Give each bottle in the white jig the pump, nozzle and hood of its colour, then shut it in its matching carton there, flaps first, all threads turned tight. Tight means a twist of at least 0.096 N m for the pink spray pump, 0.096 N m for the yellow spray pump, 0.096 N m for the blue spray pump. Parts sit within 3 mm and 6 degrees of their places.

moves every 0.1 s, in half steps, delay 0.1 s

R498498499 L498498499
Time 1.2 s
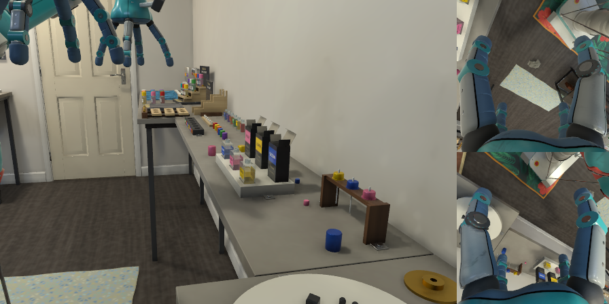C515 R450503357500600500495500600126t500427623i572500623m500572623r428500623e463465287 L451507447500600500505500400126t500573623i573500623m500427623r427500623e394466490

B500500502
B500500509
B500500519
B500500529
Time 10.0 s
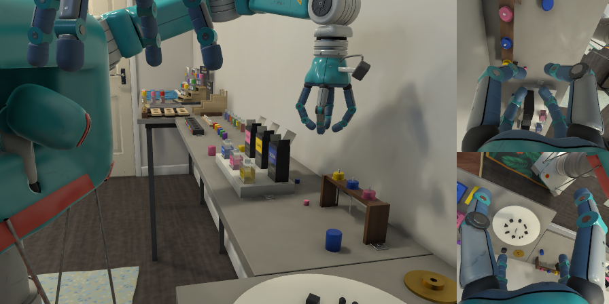C515 R478503325500600500515500599126t500427623i572500623m500572623r428500623e467468256 L547537419500600500457500410028t500525620i516500618m500484618r484500618e496470472

L555534458501510498500
L553534461498510499500t500503502
L547532465498510499500
L542526469500508500500
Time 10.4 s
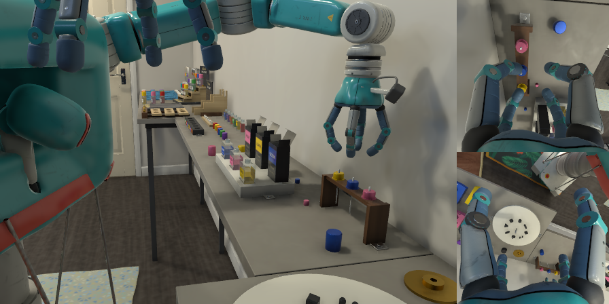C515 R478503325500600500515500599126t500427623i572500623m500572623r428500623e467468256 L559545410500600500450500413045t500530623i529500623m500471623r471500623e504477459

L532518473501506498500
L521512481500504497500
L511504491
hold
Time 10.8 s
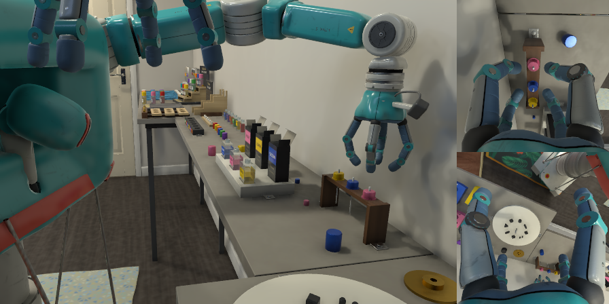C515 R478503325500600501515500599126t500427623i572500623m500572623r428500623e467468256 L565550405500600500447500415046t500530623i530500623m500470623r470500623e507483449

L497496500500500500500
hold
hold
hold
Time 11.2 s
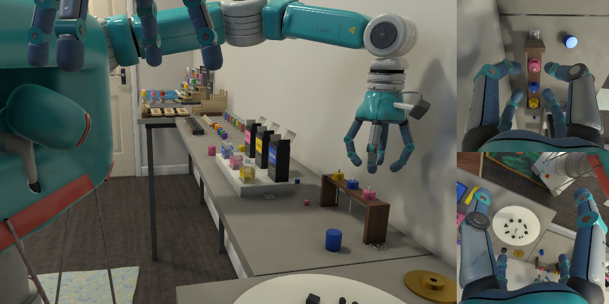C515 R478503325500600501515500599126t500427623i572500623m500572623r428500623e467468256 L565550405500600500447500415046t500530623i530500623m500470623r470500623e508484448

R496496499 L497496500
L496494502
hold
R497496500
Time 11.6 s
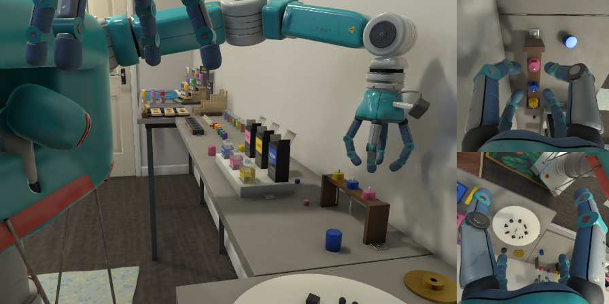C515 R478503325500600501515499599126t500427623i572500623m500572623r428500623e466468256 L565549405500600500447500415046t500530623i530500623m500470623r470500623e508483448

hold
hold
L496518502e500502500
L494538505t500495500i495500500m500505500r505500500
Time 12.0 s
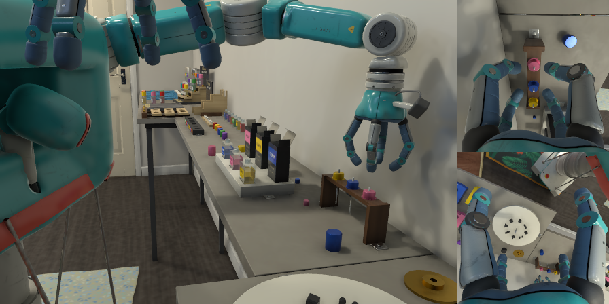C515 R478503325500600501515499599126t500427623i572500623m500572623r428500623e466468256 L565550406500600500447500415046t500530623i530500623m500470623r470500623e507483448

L495546504t500496499i495500499m500505499r505500499
L498542503t500491497i487500496m500513496r513500496
L499536502t500497499i496500499m500504499r504500499
L497530500t500492497i490500496m500510496r510500496
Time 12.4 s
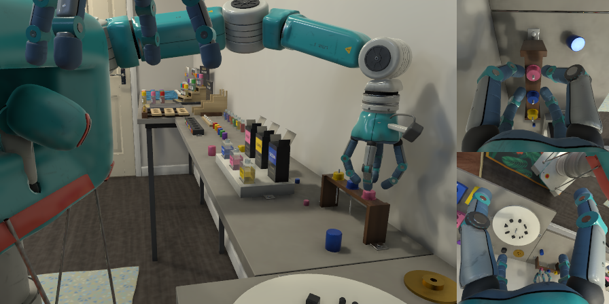C515 R478503325500600501515500599126t500427623i572500623m500572623r428500623e466468256 L564560406500600500447500415031t500523622i522500621m500478621r478500621e508487449

L498518499t500502502i504500502m500496502r496500502
hold
hold
Lt500497500i498500501m500502501r502500501
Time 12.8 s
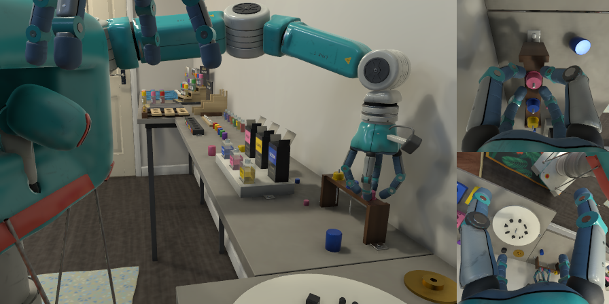C515 R478503325500600501515499599126t500427623i572500623m500572623r428500623e466468256 L564563406500600500447500415033t500523623i523500623m500477623r477500623e509489448

Lt500495500i496500500m500504500r504500500
Lt500495500i495500500m500505500r505500500
Lt500495500i495500500m500505500r505500500
Lt500495500i495500500m500505500r505500500
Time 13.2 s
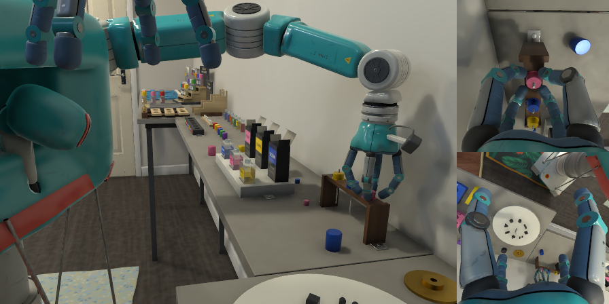C515 R478503325500600501515500599126t500427623i572500623m500572623r428500623e466468256 L564563406500600500447500415025t500519623i520500623m500480623r480500623e508489448

Lt500495500i495500500m500505500r505500500
Lt500495500i495500500m500505500r505500500
Lt500500499i497500500m500500499r501500500
Lt500493496i491500495m500510495r510500495
Lt500487492i482500489m500519489r519500489
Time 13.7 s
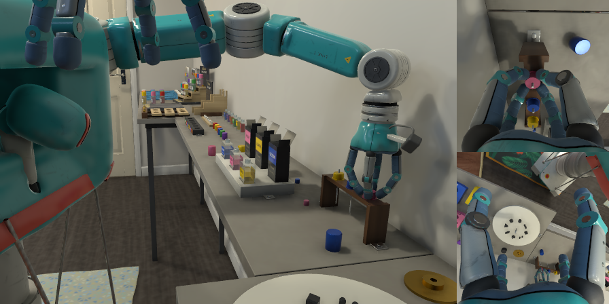C515 R478503325500600501515499599126t500427623i572500623m500572623r428500623e466468256 L564563406500600500447500415019t500515624i516500624m500483624r484500624e508489448

Lt500483490i476500484m500525485r525500484
Li477500486r524500485
Lt500484491i478500486
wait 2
L497476500
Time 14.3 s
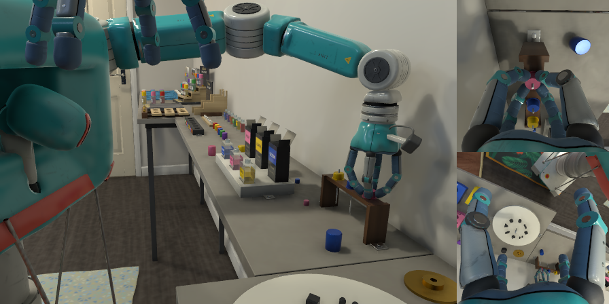C515 R478503325500600501515500599126t500427623i572500623m500572623r428500623e466468256 L564563406500600500447500415015t500514622i514500622m500485623r485500623e508489448

L497454500
L497436500
L496428499500498500500
L496426502500490500500
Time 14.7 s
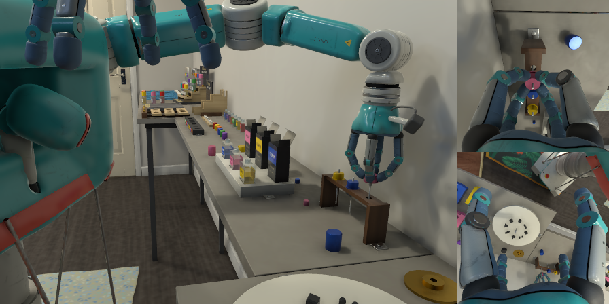C515 R478503325500600501515500599126t500427623i572500623m500572623r428500623e466468256 L564554406500600500447500415015t500514622i514500622m500485623r485500623e508485449

L493432507500480500500
L481448523500470500500
L470466542500464500500
L461480553502462501500
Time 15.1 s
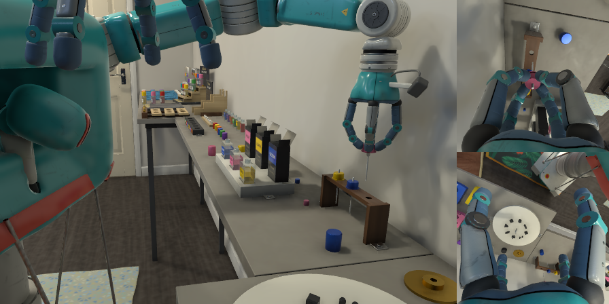C515 R478503325500600501515499599126t500427623i572500623m500572623r428500623e466468256 L562541409500600500462500407015t500514622i514500622m500485623r485500623e505478452

L460484555500462500500
L461484553500462500500
L460482555499462502500e467474555
L460482555499462502500
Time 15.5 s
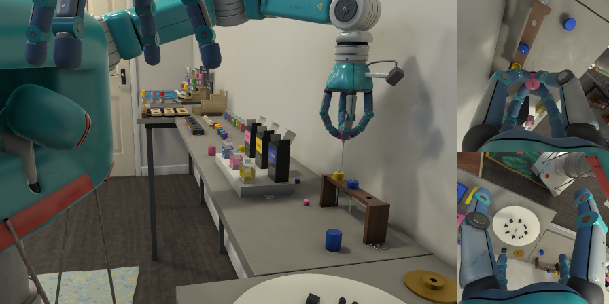C515 R478503325500600501515499599126t500427623i572500623m500572623r428500623e466468256 L554538421500600500490500401015t500514622i514500622m500485623r485500623e500472466

L460482555500462500500
L460484555502462501500
L460484555502462501500
L461482553500462500500
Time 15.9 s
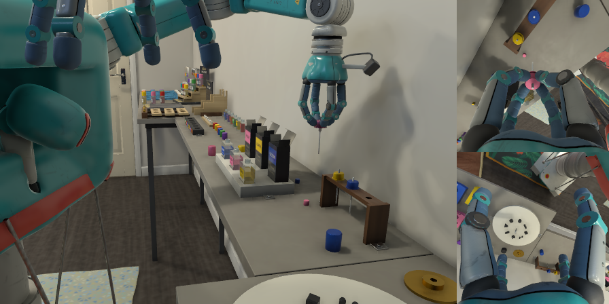C515 R478503325500600501515499599126t500427623i572500623m500572623r428500623e466468256 L545535433500600500518500402015t500514622i514500622m500485623r485500623e492468477

L461482553500462500500
L460482555500462500500
L460484555500462500500
L460484555502462501500
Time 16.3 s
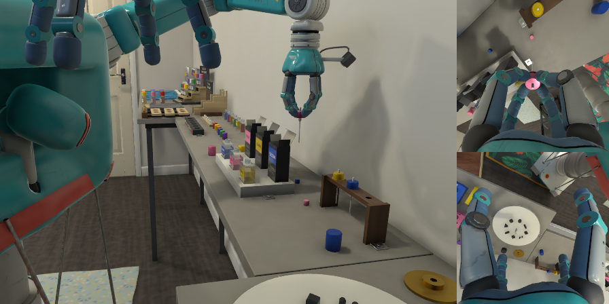C515 R478503325500600501515499599126t500427623i572500623m500572623r428500623e466468256 L537531444501600500545500411015t500514622i514500622m500485623r485500623e482466488

L461484553500464503500
L461482553499464502500
L460482555500462500500
L460484555500462500500
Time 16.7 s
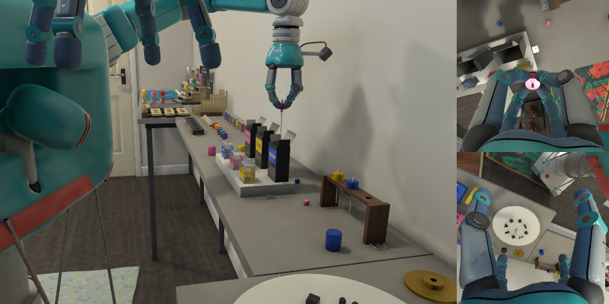C515 R478503325500600501515499599126t500427623i572500623m500572623r428500623e466468256 L529528456500600500568500427015t500514622i514500622m500485623r485500623e472467497

L460484555500462500500
L461482553502462501500
L461482553502462501500
L461484553500464500500
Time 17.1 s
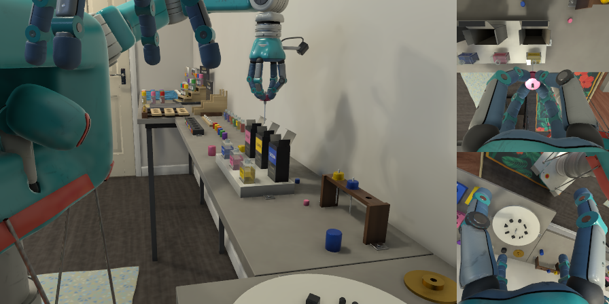C515 R478503325500600501515499599126t500427623i572500623m500572623r428500623e466468256 L521525468500600500586500449015t500514622i514500622m500485623r485500623e460469504

L461484553500464500500
L462488552500462500500
L465492549499462502500
L470500542499462502500
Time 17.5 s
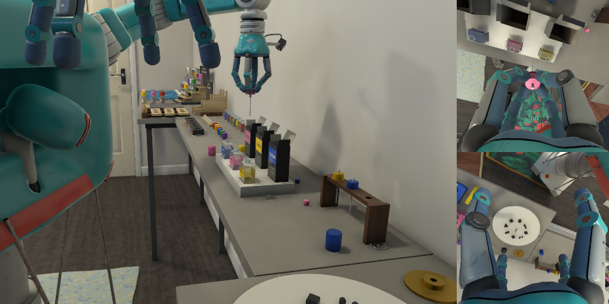C515 R478503325500600501515499599126t500427623i572500623m500572623r428500623e466468256 L513522479500600500597499475015t500514622i514500622m500485623r485500623e449474510

R499498502 L473508537502462501500
L477518532502464501500
L480526528500462500500
L485534521500462500500
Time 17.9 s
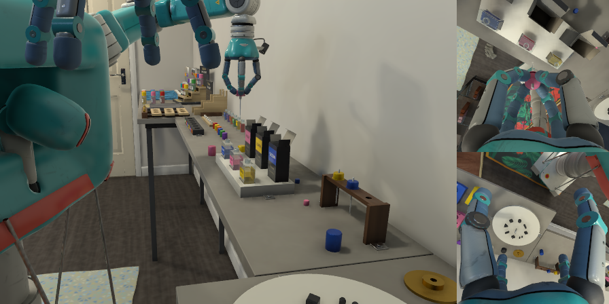C515 R478503326500600501515499599126t500427623i572500623m500572623r428500623e467468256 L508525487500600500600500503015t500514622i514500622m500485623r485500623e441477512

L489542515502462501500
L494550508502462501500
L496556505500462500500
L498556503498466499500
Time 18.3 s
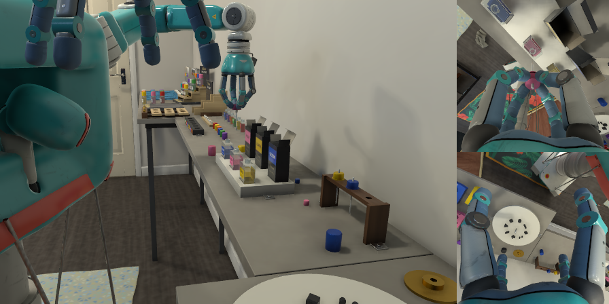C515 R478503326500600501515499599126t500427623i572500623m500572623r428500623e467468256 L506535490500600500595500531015t500514622i514500622m500485623r485500623e437479513

L497548500500472500500t500485492i478500487m499523486r524500485
L498528499500484500500
hold
Lm499523486
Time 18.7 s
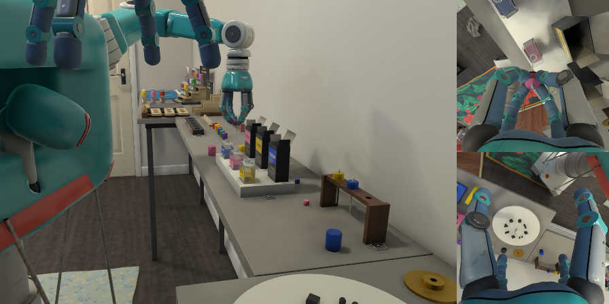C515 R478503326500600501515500599126t500427623i572500623m500572623r428500623e467468256 L505544490500600500588500547016t500514623i514500622m500485623r485500623e438479513

Lm499523486
L499500502m499523486
L502518504m499523486
L504540505503500500500m499523486
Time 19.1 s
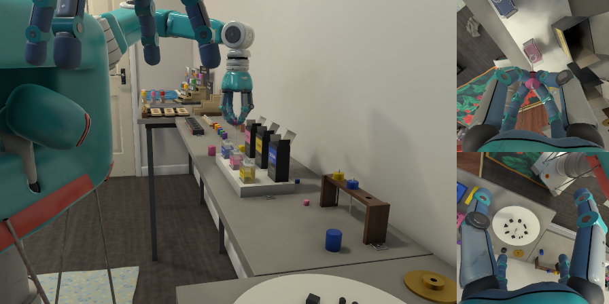C515 R478503326500600501515499599126t500427623i572500623m500572623r428500623e467468256 L505545490500600500589500546016t500514623i514500622m500485623r485500623e438479513

L504556505m499523486
L500558503m499523486
L499546502m499523486
L497530500m499523486
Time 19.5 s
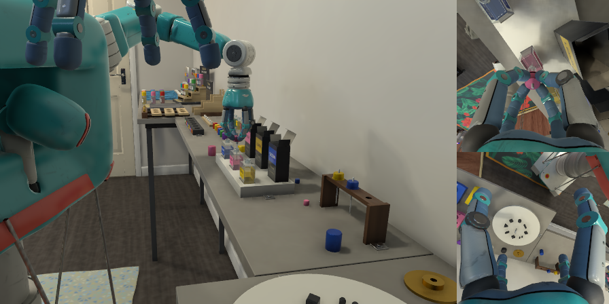C515 R478503326500600501515500599126t500427623i572500623m500572623r428500623e467468256 L506557491500600501589500546016t500514623i514500622m500485623r485500623e441479513

L499522502m499523486
L500518500m499523486
L500510500m499523486
L498506499500498500500m498522487
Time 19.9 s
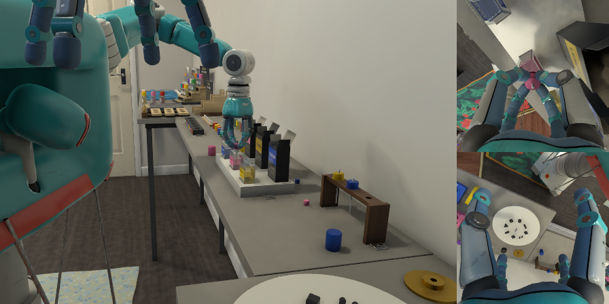C515 R478503325500600501515499599126t500427623i572500623m500572623r428500623e467468256 L506561491500600501589500546015t500514623i514500622m500485622r486500622e443479512

Lt500484491m499522487
Li478500486m499522488
L498504499m499522488
L497498500m499522488
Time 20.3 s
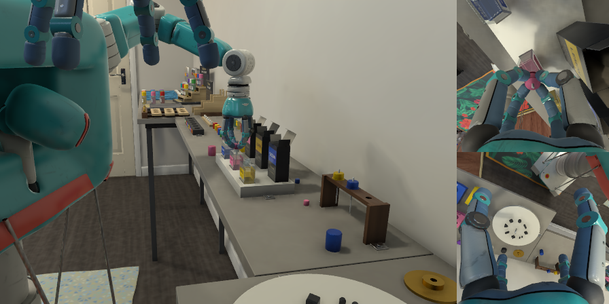C515 R478503325500600501515499599126t500427623i572500623m500572623r428500623e467468256 L506561491500600501588500547015t500514623i514500622m500485622r486500622e443479512

L498492499m499522488
L498492499m499522487
L496492499m499523487
L496496499m499523487
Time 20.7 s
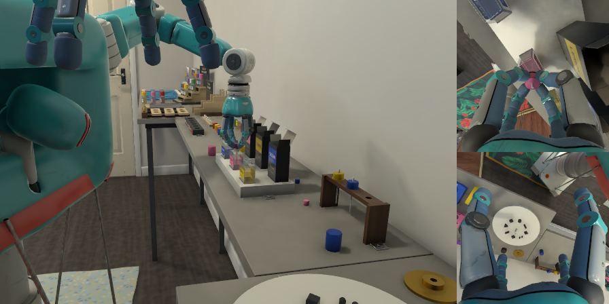C515 R478503326500600501515500599126t500427623i572500623m500572623r428500623e467468256 L506560491500600501588500547016t500514623i514500622m500485623r486500622e443479512

L497500500m499523487
L500506500m499523487
L500510500m499523487
Lm499523486
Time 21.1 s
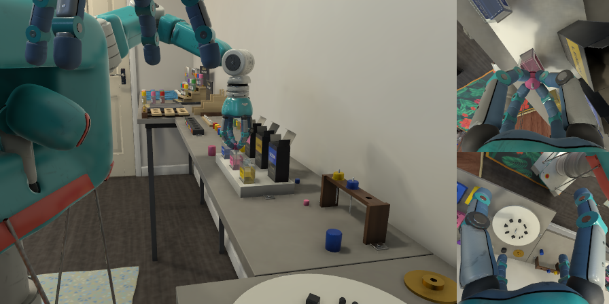C515 R478503326500600501515500599126t500427623i572500623m500572623r428500623e467468256 L506561490500600501588500547015t500514623i514500622m500485623r486500622e443479512

Lm499523486
Lm499523486
Lm499523486
L497500500500508500500m499523486
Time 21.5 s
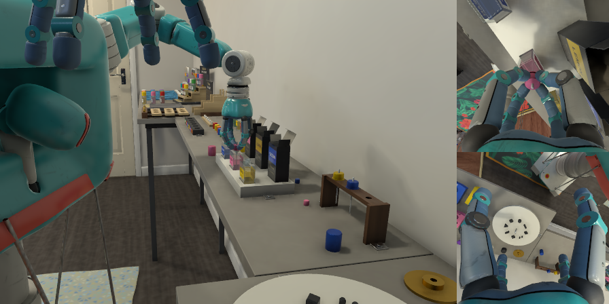C515 R478503325500600501515499599126t500427623i572500623m500572623r428500623e467468256 L506561490500600501588500547015t500514623i514500622m500485623r486500622e443479512

L497500500500542500500m499523486
L497500500500580500500m499523486
L497500500499600502500m499523486
L499500502499606502500m499523486
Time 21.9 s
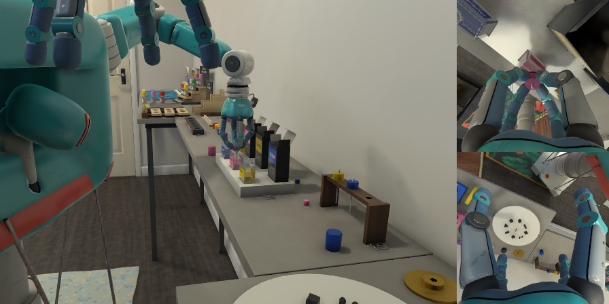C515 R478503325500600501515499599126t500427623i572500623m500572623r428500623e467468256 L506561490500600501600500510015t500514623i514500622m500485623r485500622e443479512

L499500502500606500500m499523487
L497500500498606499500m499523486
L497500500498606499500m499523486
L499500502500606500500i478501486m499523486
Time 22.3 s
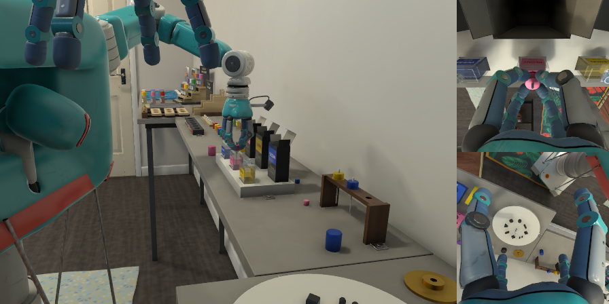C515 R478503325500600501515499599126t500427623i572500623m500572623r428500623e467468256 L506561490500600500578500438015t500514623i514500622m500485623r486500622e443479512

L499500502500606500500m499523487
L499500502500606500500m499523487
L499500502500606500500m499523487
L499500502500606500500i478501486m499523486r523501485
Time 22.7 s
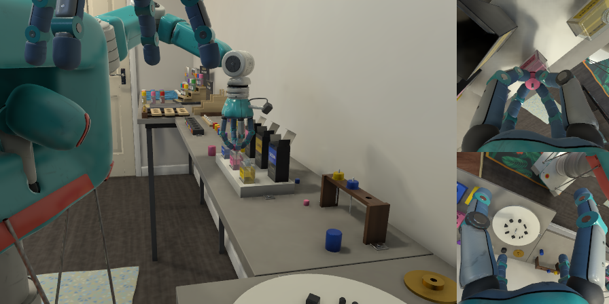C515 R478503325500600501515499599126t500427623i572500623m500572623r428500623e467468256 L506562490500600500513500401015t500514623i514500622m500485623r485500622e443479512

L499500502500606500500i478501486m499523486r523501485
L499500502500604500500m499523487
L499500502500606500500m499523487
L499500502500606500500m499523487
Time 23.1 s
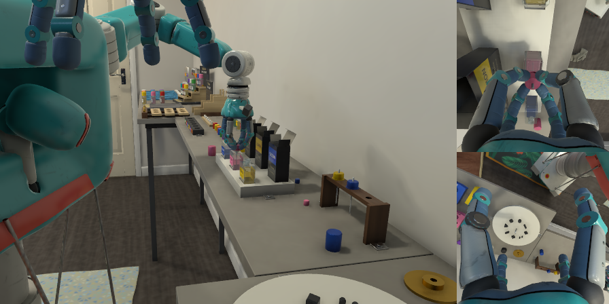C515 R478503325500600501515499599126t500427623i572500623m500572623r428500623e467468256 L505562490500600500441500420015t500514623i514500622m500485623r485500622e443479512

L499500502498606499500m499523487
L499500502498606499500t500488494i483501491m499518491r518501490
L499500502500606500500t500496498i494500497m500506497r507500497
L499500502500598500500t500501500i501500500m500499500r499500500
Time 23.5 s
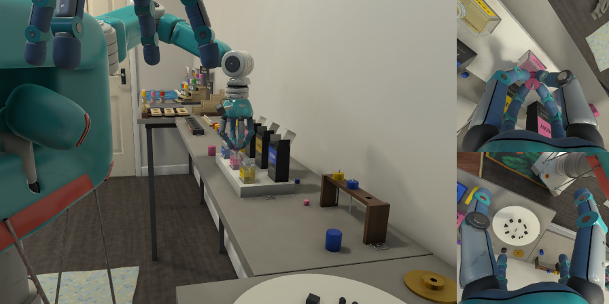C515 R478503325500600501515499599126t500427623i572500623m500572623r428500623e467468256 L505562490500600500401500484016t500514623i514500623m500485623r485500622e443478512

L500500500500562500500t500502500i502500500m500498500r498500500
L500500500500524500500t500503500i503500500m500497500r497500500
Lt500504500i504500500m500496500r496500500
Lt500507500i507500500m500494500r493500500
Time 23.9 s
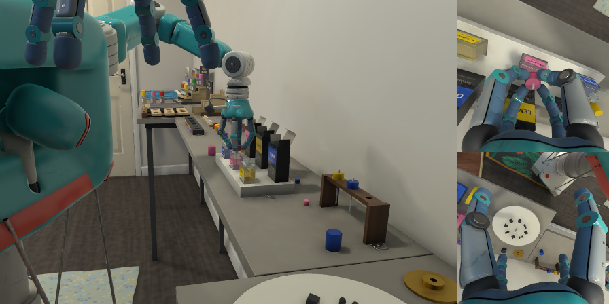C515 R478503326500600501515500599126t500427623i572500623m500572623r428500623e467468256 L505562490500600500402500521022t500517623i517500623m500482623r482500623e443478512

Lr495500500
hold
L499496502500492500500
L499496502500454500500
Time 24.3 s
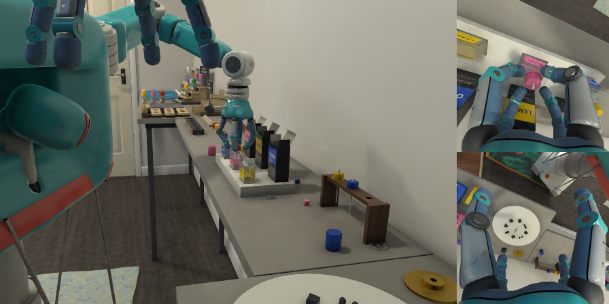C515 R478503326500600501515500599126t500427623i572500623m500572623r428500623e467468256 L505562490500600500402500520033t500523623i523500623m500477623r477500623e443478512

L499498502500414500500r499500500
L498498499500394500500
L498498499500388500500
L498498499500388500500
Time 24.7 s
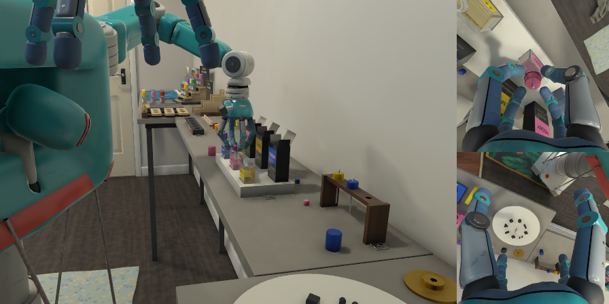C515 R478503326500600501515500599126t500427623i572500623m500572623r428500623e467468256 L505562490500600500409500459034t500524623i524500623m500477623r476500623e443478512

L500496500500388500500
L499496502502388501500
L499498502502388501500
L500498500500388500500
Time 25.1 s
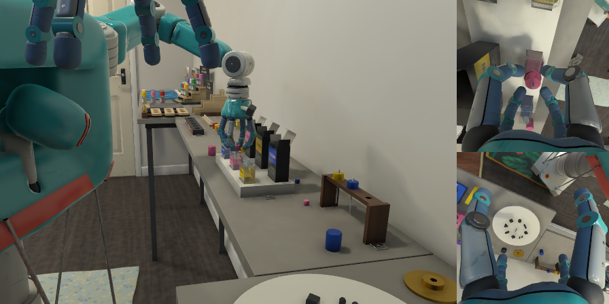C515 R478503326500600501515500599126t500427623i572500623m500572623r428500623e467468256 L505562491500600500468500405034t500524623i524500623m500477623r476500623e443478512

L498498499500388500500
L498496499500388500500
L497498500500388500500
L499498502500388500500
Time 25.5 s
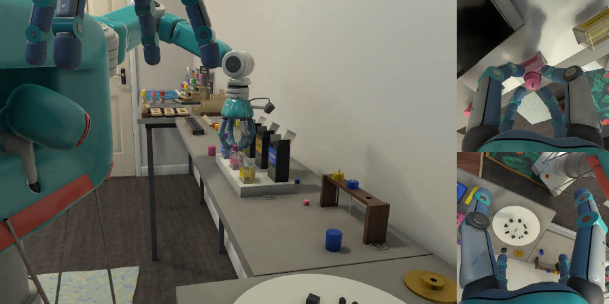C515 R478503326500600501515500599126t500427623i572500623m500572623r428500623e467468256 L505562490500600500548500412034t500524623i524500623m500477623r476500623e443478512

L500498500502388501500
L500498500502388501500
L500498500500388500500
L497496500500388500500
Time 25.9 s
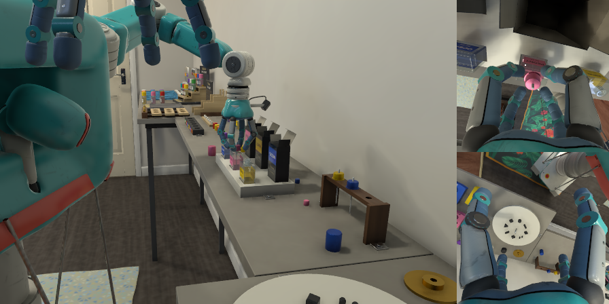C515 R478503326500600501515500599126t500427623i572500623m500572623r428500623e467468256 L506562490500600500597500476034t500524623i524500623m500477623r476500623e443478512

L497496500502388501500
L500498500502388501500
L500498500500388500500
L497498500500388500500
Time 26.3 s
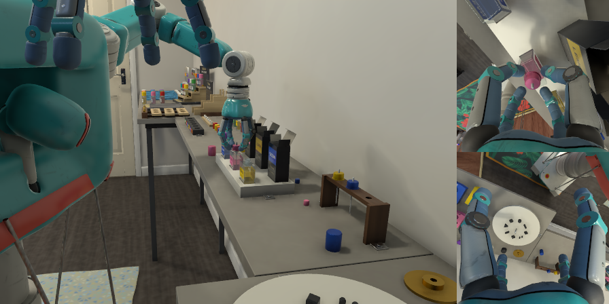C515 R478503326500600501515500599126t500427623i572500623m500572623r428500623e467468256 L506562490500600500584500555034t500524623i524500623m500477623r476500623e443478512

L497496500500388500500
L498498499500388500500
L500498500502388501500
L500498500502388501500
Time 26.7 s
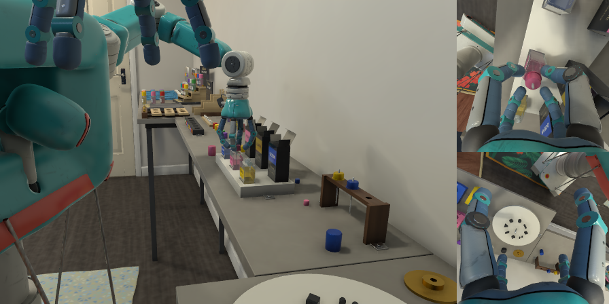C515 R478503326500600501515500599126t500427623i572500623m500572623r428500623e467468256 L505562490500600500517500599034t500524623i524500623m500477623r476500623e443478512

L499498502500388500500t500496500i496500500m500504500r504500500
L497498500500388500500t500495500m500505500
L498496499500396500500t500495500i496500500m500505500r504500500
L498498499500434500500t500495500i495500500m500505500r505500500
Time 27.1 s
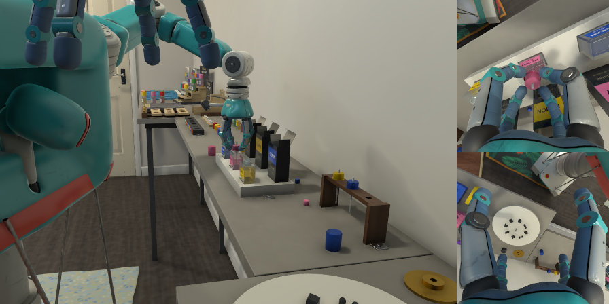C515 R478503326500600501515500599126t500427623i572500623m500572623r428500623e467468256 L505562491500600500439500579027t500520623i521500623m500480623r479500623e443478512

L500498500500474500500t500495500m500505500
Lt500495500i495500500m500505500r505500500
L500496500500508500500t500499500i495500500m500506500r505500500
L500498500500546500500i495500500m500501499r505500500
